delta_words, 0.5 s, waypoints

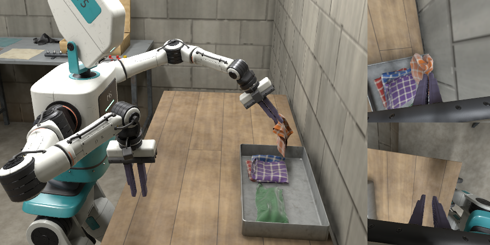R -129 704 1082, 8 99 13, -99 7 10, 20. L 364 681 1537, 64 77 -6, 76 -64 -8, 4. Base. Camera 876, 0 41 91, 100 0 0

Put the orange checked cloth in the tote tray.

R right 0 L right 42 down 16 near 79 tipright 3 close 4 B500500500
